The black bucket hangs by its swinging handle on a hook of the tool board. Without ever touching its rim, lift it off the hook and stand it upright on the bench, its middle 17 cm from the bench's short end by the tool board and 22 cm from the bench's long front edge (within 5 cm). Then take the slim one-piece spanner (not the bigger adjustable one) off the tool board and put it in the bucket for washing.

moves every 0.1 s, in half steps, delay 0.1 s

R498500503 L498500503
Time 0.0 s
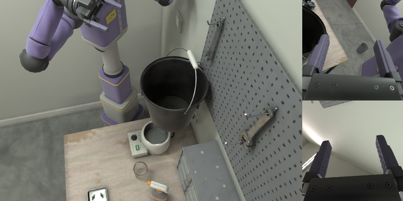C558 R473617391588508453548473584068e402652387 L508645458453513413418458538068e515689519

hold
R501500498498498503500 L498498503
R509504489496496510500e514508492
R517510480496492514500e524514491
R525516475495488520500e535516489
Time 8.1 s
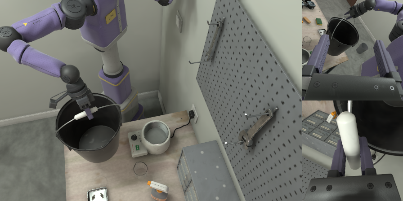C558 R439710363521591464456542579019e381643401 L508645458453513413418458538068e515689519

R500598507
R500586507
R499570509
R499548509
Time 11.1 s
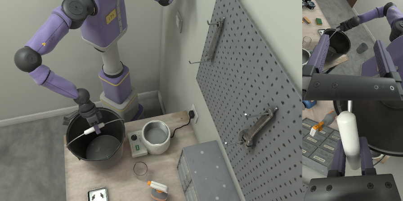C558 R440742363520591465455540580019e395656390 L508645458453513413418458538068e515689519

hold
hold
R506506490503500502510
R517518473508500503509
R523528463510500504500
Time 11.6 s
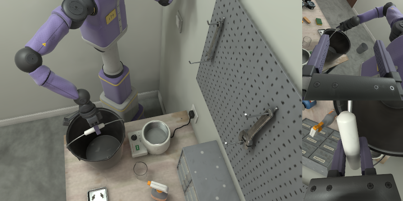C558 R440742363519592465455540580019e396656390 L508645458453513413418458538068e515689519

R525534457510500506500
R524540458512500507500
R523542463510500506500
R518538471508500505500
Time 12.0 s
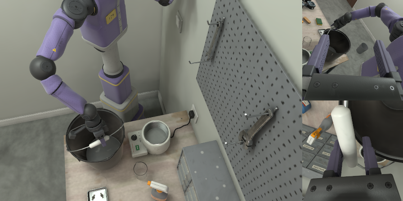C558 R446751352515595474453530583028e407664386 L508645457453513413418458538068e515689519

R512526481508500503514
R508482491506500494500
R508436498507500485500
R515412510511500479500
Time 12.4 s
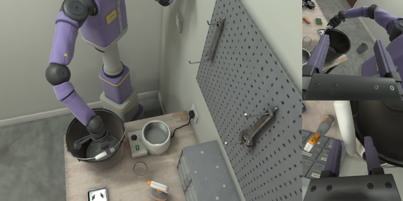C558 R450754346515597480453525585041e415669386 L508645458453513413418458538068e515689520

R529406521515500472500
R544412532517502468500
R552420544517502468500
R558426550517500468500
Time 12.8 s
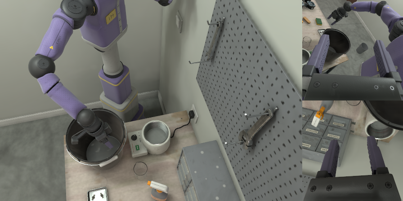C558 R456735350534594490459524588042e405660386 L507645458453513413418458538068e515689519

R559426553518500467500
R557426552518500467500
R555426551518500467500
R555424551518502467500
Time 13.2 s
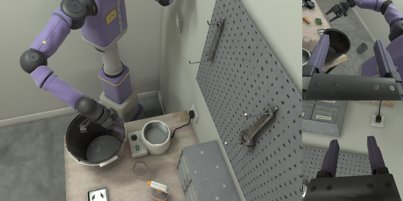C558 R469719360555583501465522591042e400655388 L508645458453513413418458538068e515689519

R555424551518502467500
R555426551517500466500
R555424551517500466500
R554422553518500467500
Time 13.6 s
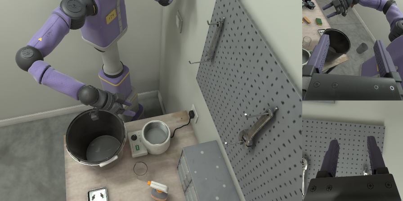C558 R481703370574566511471518594042e397653389 L508645458453513413418458538068e515689519

R554422553518500467500
R554424550518500467500
R554422550517500466500
R554422550517500466500
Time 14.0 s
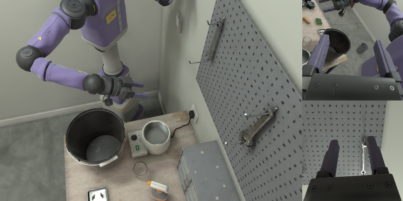C558 R492688379587547517475512596042e398653388 L508645458453513413418458538068e515689519

R552422549518502467500
R554422550518502467500
R558426550517500468500
R572434547514500473500
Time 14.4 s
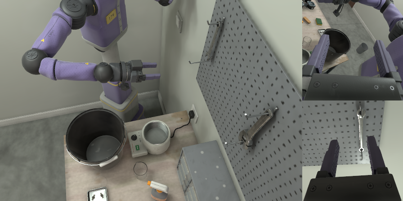C558 R505669390596517521478504597042e404655386 L508645458453513413418458538068e515689519

R584444543511500479500
R593462537506500487500
R594476530
R578484525
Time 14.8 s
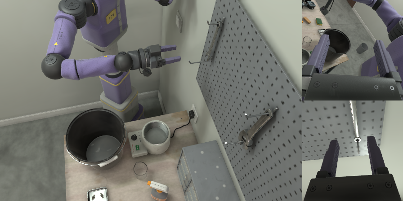C558 R524657399598500522478499598042e421656383 L508645458453513413418458538068e515689519

R558490520
R529494511
R504498505
hold
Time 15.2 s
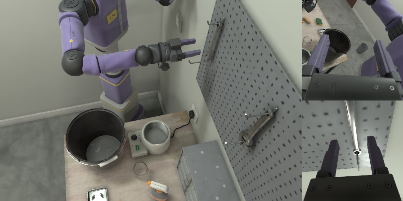C558 R538655402598500522478499598042e435652383 L508645458453513413418458538068e515689519

hold
hold
hold
R524502510
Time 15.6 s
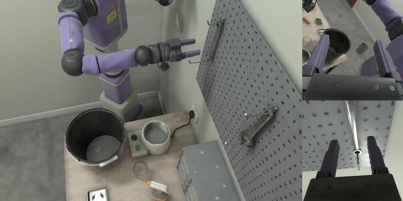C558 R537655402598500522478499598042e435652383 L508645458453513413418458538068e515689519

R549502516501500498500
R552502516
R544502513
R535498512
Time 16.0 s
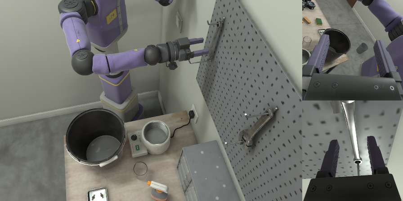C558 R546656404598499522478499598042e444654385 L508645458453513413418458538068e515689519

R527498510
R513498506
hold
hold
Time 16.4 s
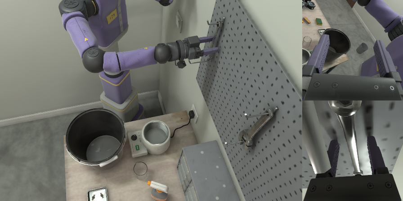C558 R553656406598500522478499598042e450655388 L508645458453513413418458538068e515689520

R494498501500500500460
R494498501500500500460
R496498502500500500462
hold
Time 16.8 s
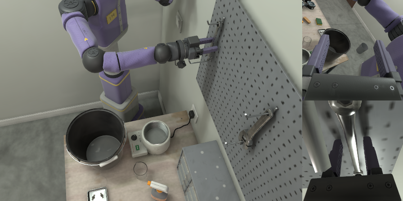C558 R553656406598500522478499598031e450655388 L508645458453513413418458538068e515689519

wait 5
R494498501
R493496500
R491496499
hold
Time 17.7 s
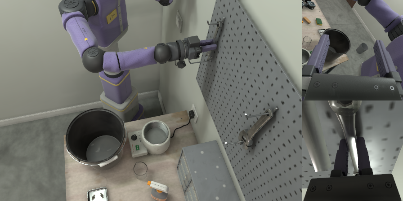C558 R553656406598500522478499598013e450654388 L508645458453513413418458538068e515689519

hold
hold
R491494504498500503500
R483490501497500508500
